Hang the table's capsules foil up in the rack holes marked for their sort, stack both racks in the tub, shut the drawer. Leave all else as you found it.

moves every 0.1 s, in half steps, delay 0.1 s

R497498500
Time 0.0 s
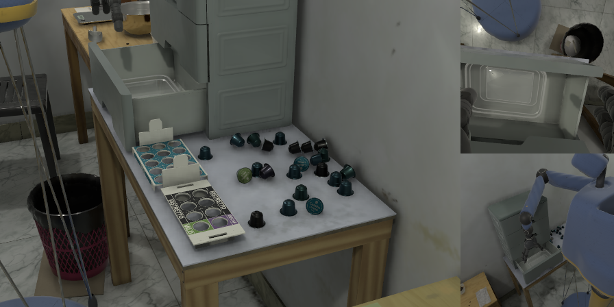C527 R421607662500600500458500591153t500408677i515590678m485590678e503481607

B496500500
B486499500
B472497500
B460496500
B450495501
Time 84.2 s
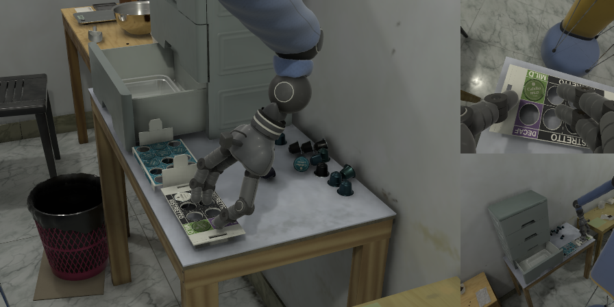C527 R499656506450586491446478581050t500463677i515535678m485535678e487515446

R586498553521474481500e513488542
R586496553522474479500e512492533
R588496554522474479500e507494535
R587502551520474478500e506518526
R589500552519474475500e507526520
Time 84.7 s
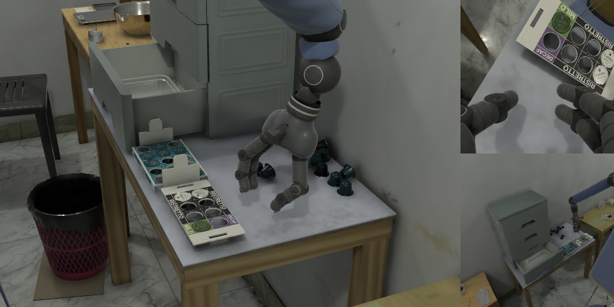C527 R524656521467594498424475560050t500463677i515535678m485535678e489513456

R587500551517474475500
R589496552517474475500
R588498554514472476500
R588500554513472475500
R581500549513474475500
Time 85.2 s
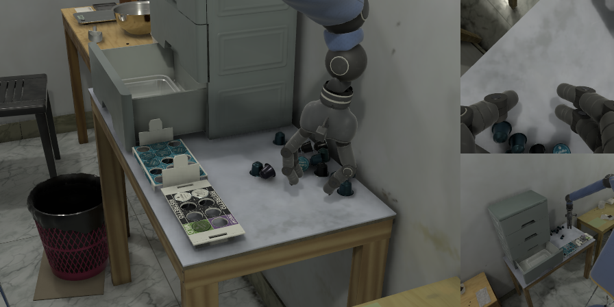C527 R550657535487599507407485535050t500463677i515535678m485535678e491515466

R569500542509478478500e504508538
R547502528507486483500
R524504516504492491500
R507508505502498494500
R499506502
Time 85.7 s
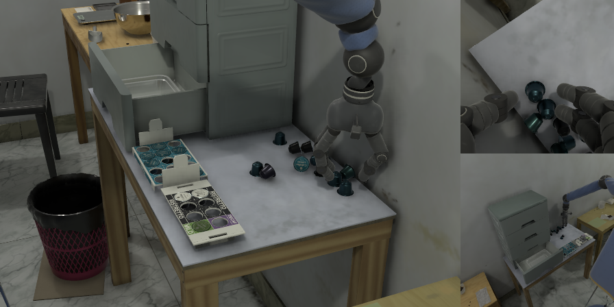C527 R565659543499599512402497519050t500463677i515535678m485535678e492516472

R496502500
R496498500
hold
hold
R497516503t500504500i500495500m500497500
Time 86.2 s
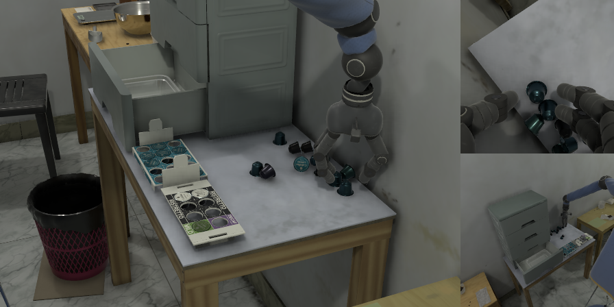C527 R565660543500599512402497520050t500463677i515535678m485535678e492517471

R498534504t500512500i500487500m500489500
R498536504t500512500m500489500
R497526503t500512500i500488500m500489500
R496510500t500505500i500494500m500496500
Rt500504500i500496500m500496500
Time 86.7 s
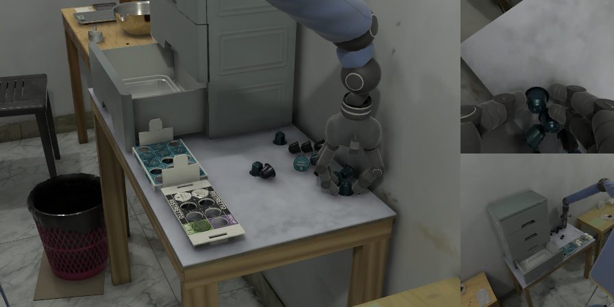C527 R565667544500599512402497520024t500477677i515522678m485524678e492522474

R498500499m500496500
Rt500502500
Rt500502499i500498499m500499499
R498498499t500505498i500496499m500498499
R496488498
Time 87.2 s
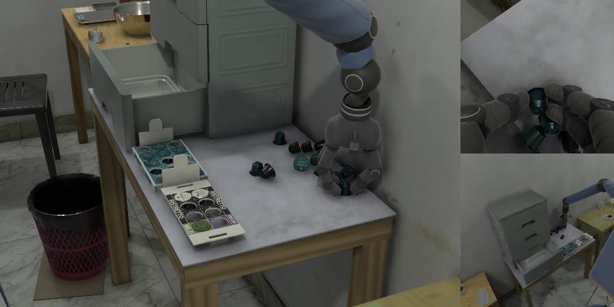C527 R565668544500599512402497520019t500479676i515518678m485523678e492522474

R497472497m500496499
R497444497
R497422497i500499500
R495410496m500495499e502450486
R491408496500506500500e498452478
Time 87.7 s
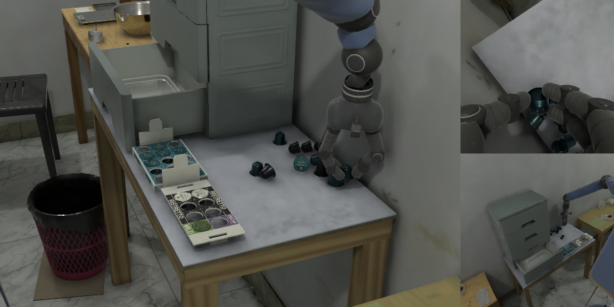C527 R565652543501599512402498520017t500480676i515515677m485523678e492512468

R473422502505524498500
R452442506510542498500
R432466513517560496500e479510405
R418484520523574497500e475526399
R410496523529580499500e468540400
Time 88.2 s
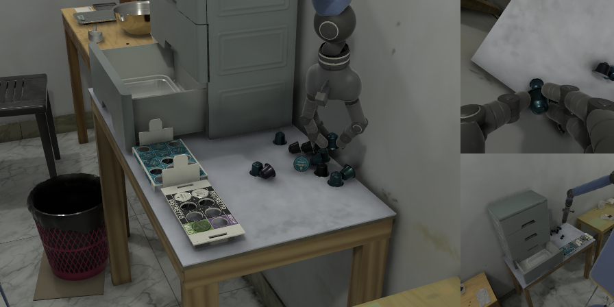C527 R551639545512597521421497561017t500480676i515515677m485523678e486509444

R409498525533582499500e467546408
R407500526538582503500
R404498527543580507500
R406498528546580508500e463554428
R406500528550578510500e464554442
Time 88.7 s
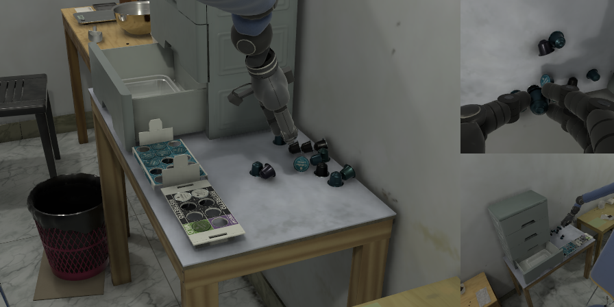C527 R526639553533587537487466593017t500480676i515515677m485523678e477522423

R406500528555576514500e461560443
R409498527558572517500e459564446
R411498526560568518500e461564453
R412500524561564519500e460568460
R419500523560554518500e460570466
